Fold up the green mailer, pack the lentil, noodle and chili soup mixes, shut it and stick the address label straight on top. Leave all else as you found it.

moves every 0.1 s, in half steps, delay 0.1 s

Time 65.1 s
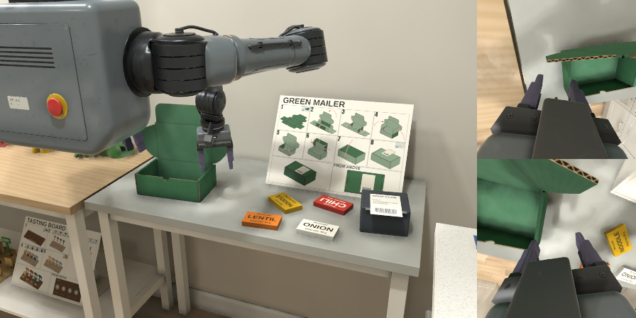C521 R484625557502599514599496514074e542533512 L414620590523597505579484441053e327536580

R534506456494464499500e532494456 L464482532487522476500
R534506456494464499500 L471484539487520474500e457504473
R536506456496462498500 L488488551487512472500
R536506456496462498500 L501494561488506470500
R536504456496464498500 L517496571488502468500
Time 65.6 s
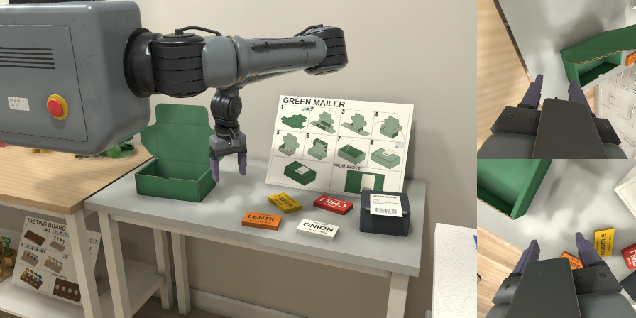C521 R494627544499600510587496549074e551532500 L405615600544589487560460431053e313537571

R536506456494464497500 L523498571488498470500
R536506456494462497500 L517500544492498481500
R534506456496462498500e518492454
R534506454496464498500
R534506456494464497500 L498500500
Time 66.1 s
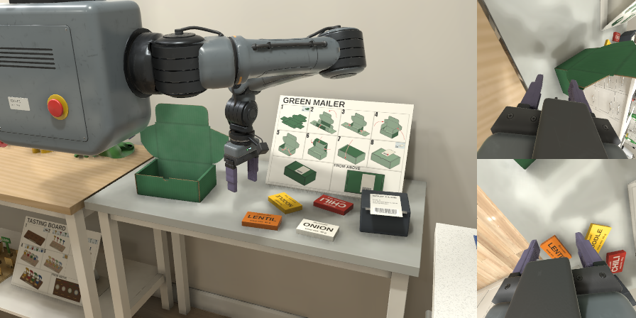C521 R504628532499600506564497577074e557531486 L409614613561576480549443434053e317540574

R536508456494462497500
R535514458496464498500
R529540461496468500500
R522560468496474500500 L500502498
R512542483498486498500
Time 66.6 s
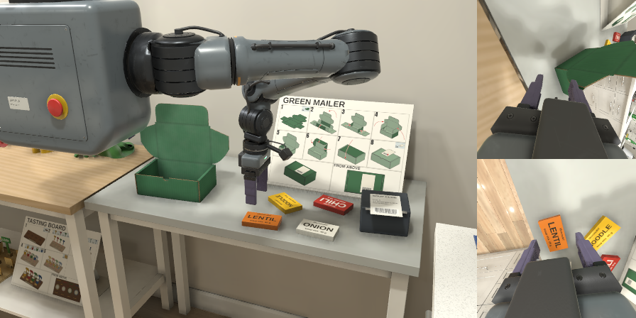C521 R513633520499600501534499594074e561532473 L409614613561576480550443434053e317540573

R505514495
hold
R500500500
hold
hold
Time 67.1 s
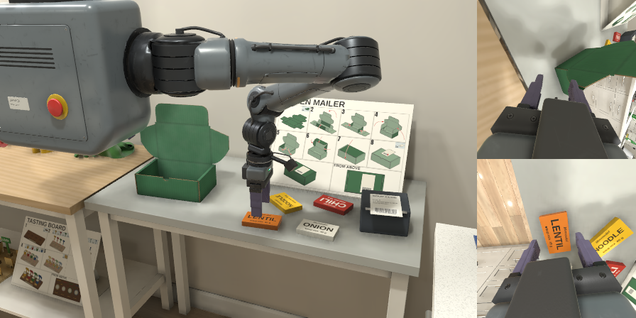C521 R515638518500600500528500596074e561535472 L409614613561577480550443434053e317540573

hold
R498498502
hold
hold
hold
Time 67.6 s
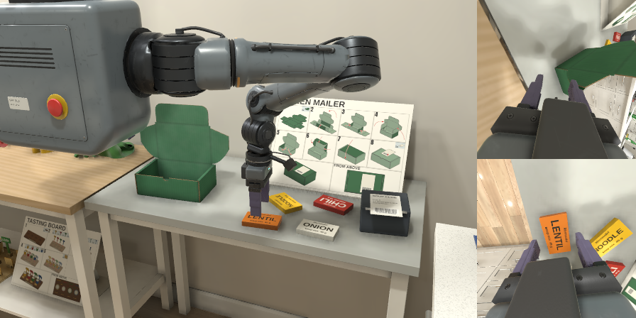C521 R514638518500600500529500596074e561535473 L409614613561577480550443434053e317540573

R508526499
R516550500500502502500
R510550499
R504538500500500500500
R500520500
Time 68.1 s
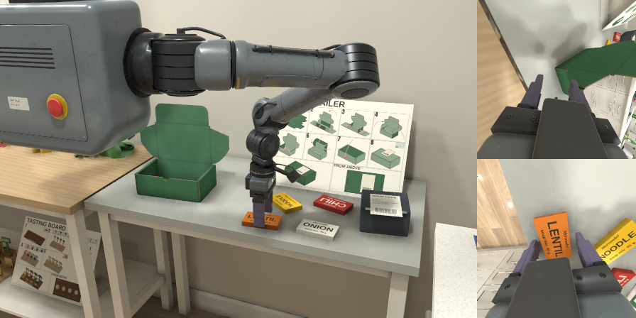C521 R516647518499600500529501596074e560538473 L409614613561577480550443434053e317540573

R500506500
hold
hold
R500500500500500500494
hold
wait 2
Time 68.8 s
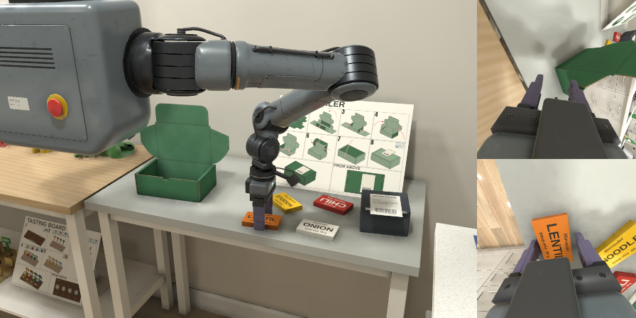C521 R516649518500600500529500596074e560540474 L409614613561577480550443434053e317540573

hold
R500500500500500500494
hold
R500500500500500500494
hold
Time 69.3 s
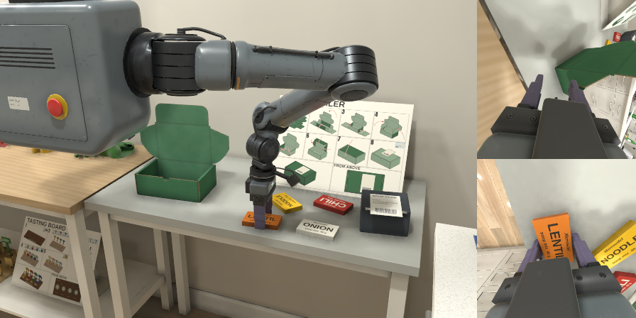C521 R516649518500600500529500596058e560540474 L409614613561577480550443434053e317540573

R500500500500500500494
hold
hold
R500492500
R498454504
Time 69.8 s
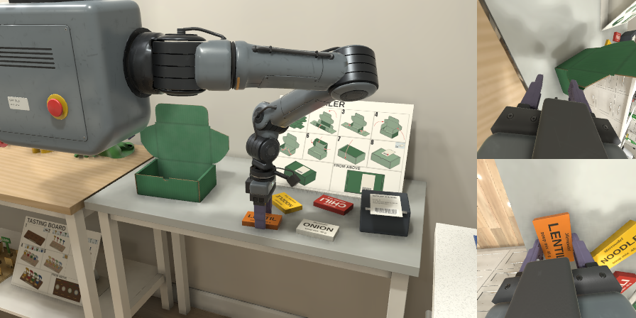C521 R516649518500600500529501596057e560540474 L409614613561577480550443434053e317540573

R495416511
R481418538
R464438566
R451458585e474476600
R448470592
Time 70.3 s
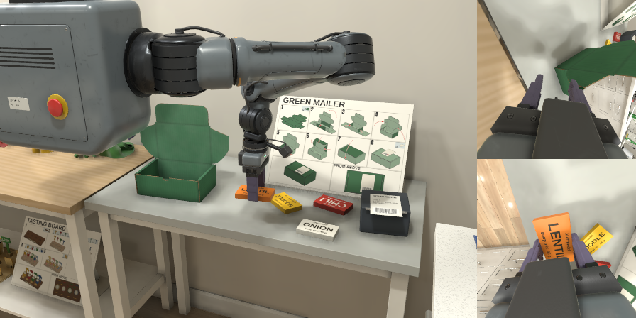C521 R509630531500600500529500596057e558532485 L409614613561577480550443434053e317540573

R450476591
R448476590
R439478587e447478590
R432482580e434470591
R421488567502502500500e434480580
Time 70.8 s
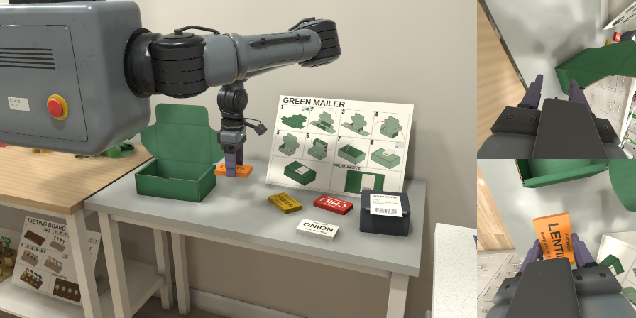C521 R495625553500600499529501596057e547528506 L409614613561577480550443434053e317540573

R411494555
R404500544
R400500540e417490566
R401502538500502500500e412482562
R407508537e417500552
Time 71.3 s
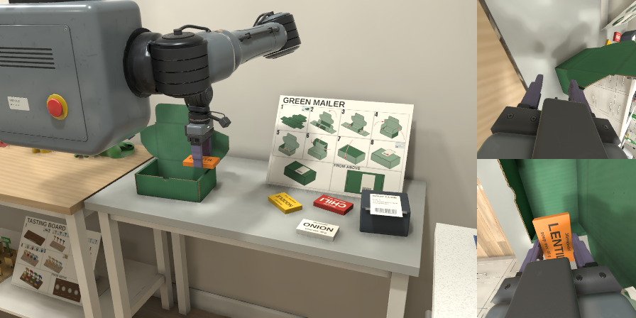C521 R469624567500600500530500595057e527526527 L409614613561577480550443434053e317540573

R430542526e437532539
R458578515
R483598504
R498598500
R504568500
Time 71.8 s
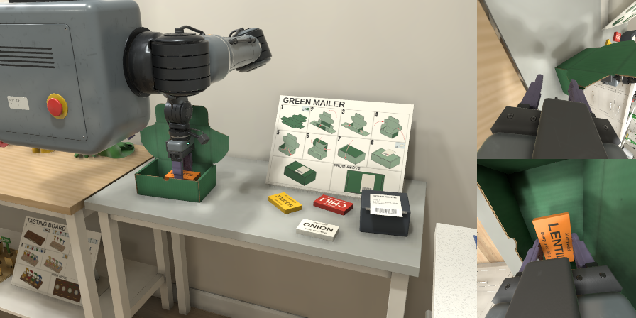C521 R455641572500600499531501595057e509535536 L409614613561577480550443434053e317540573

R502532500
hold
R502504500
hold
hold
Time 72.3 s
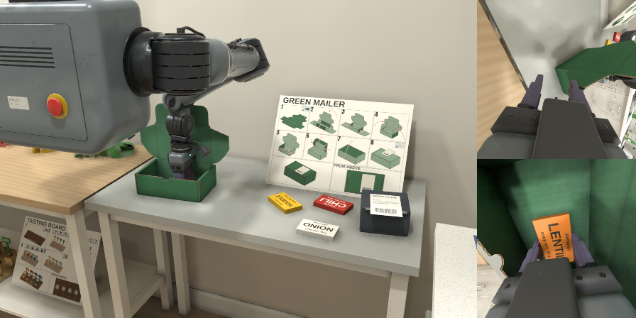C521 R456648572500600500531500595057e508541536 L409614613561577480550443434053e317540573

R500498500500500500517
hold
hold
hold
hold
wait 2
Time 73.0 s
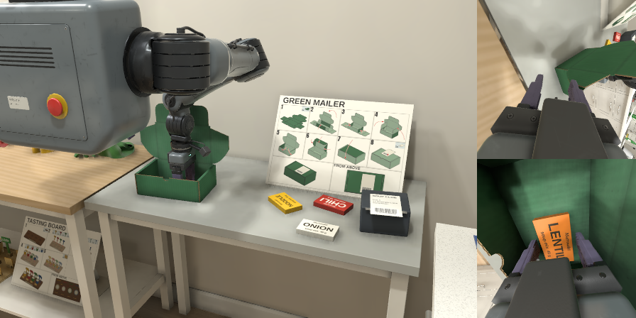C521 R456648572500600500531500595074e508541536 L409614613561577480550443434053e317540573

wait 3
R500492500
R500452500
R502412498
R512400498
R527410491500502500500
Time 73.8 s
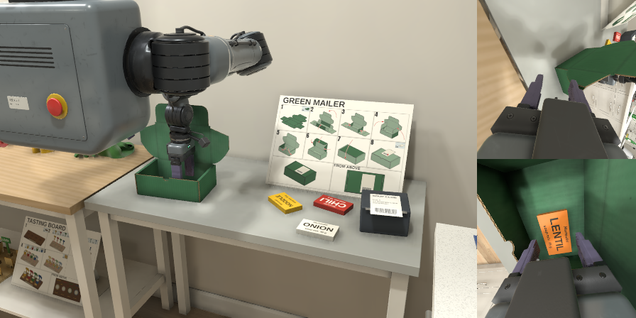C521 R456635572500600500531500595074e512532535 L409614613561576480550443434053e317540573

R557444477
R587480464498504500500
R599496462498506500500e581490446
R601500462498508500500e578486441
R599502462498516500500
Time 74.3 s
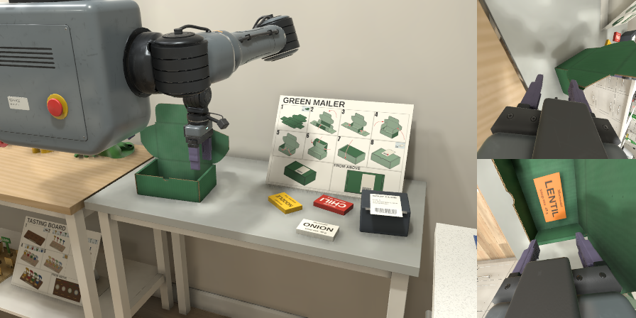C521 R476625564500600500535500594074e532526522 L409615613561576480550443434053e317540573

R597504466500524500500
R593510465500532500500
R587510466500536500500
R582510470500536500500e542502439
R580508472500536500500e538498440
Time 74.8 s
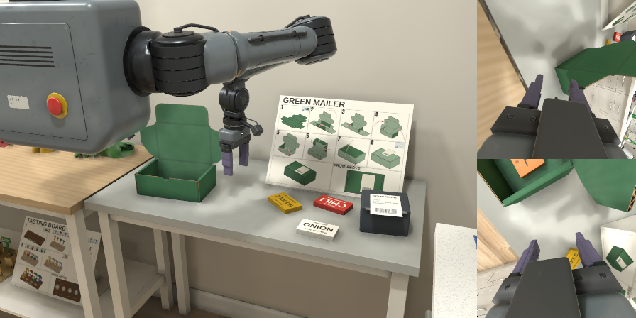C521 R500626556499600500556500583074e546527507 L409614613561576480550443434053e317540573

R580508472500536500500
R580510472500536498500
R578512469498536500500
R576514471500536500500
R565540478500530500500
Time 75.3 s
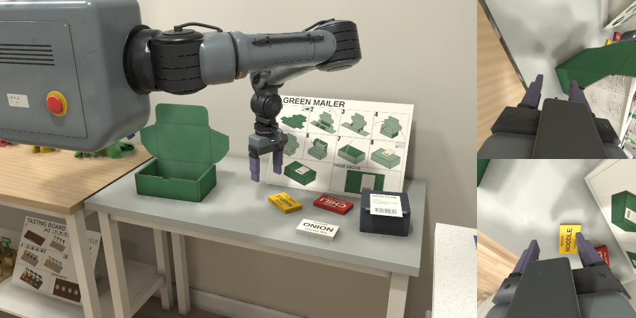C521 R525629547499600500583501555074e557529487 L409614613561577480550443434053e317539573

R548564484500522500500
R525546491500512498500
R506514497
R500500502500500500500
hold
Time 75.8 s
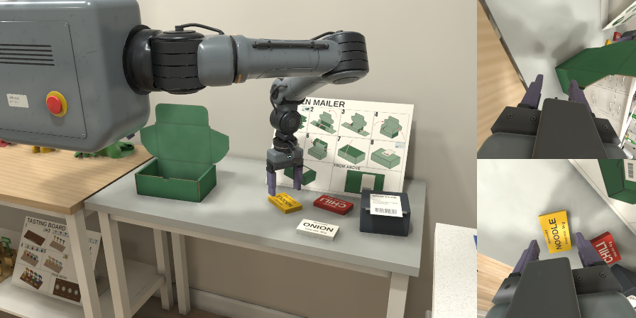C521 R533639544500600500590500543074e558533484 L409614613561577480550443434053e317539573

hold
R500524500500496500500
R502546500500494500500
R500548498
R500536500
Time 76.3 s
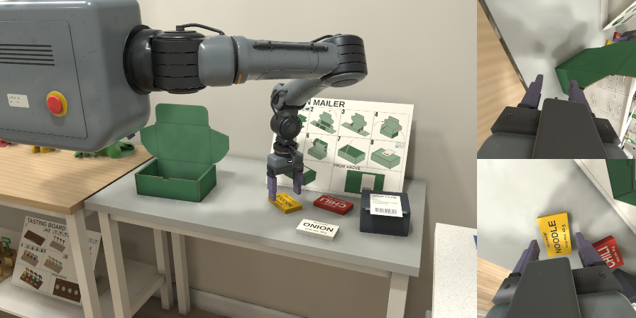C521 R533644544500600500589501545074e557536486 L409614613561577480550443434053e317539573

R500520500
hold
hold
hold
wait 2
R502500498
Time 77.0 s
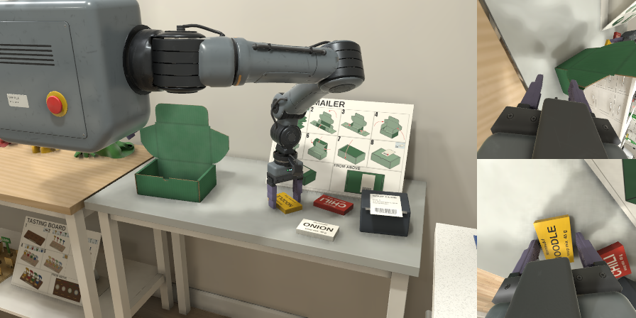C521 R533649544500600500589500546074e556538487 L409614613561577480550443434053e317539574

hold
hold
hold
R500500500500500500494
hold
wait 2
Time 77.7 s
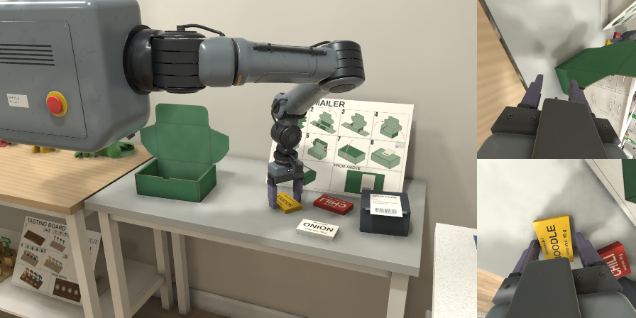C521 R534649543500600500589500546073e557538487 L409614613561577480550443434053e317539573

R500500500500500500494
hold
R500500500500500500494
hold
R500500500500500500494
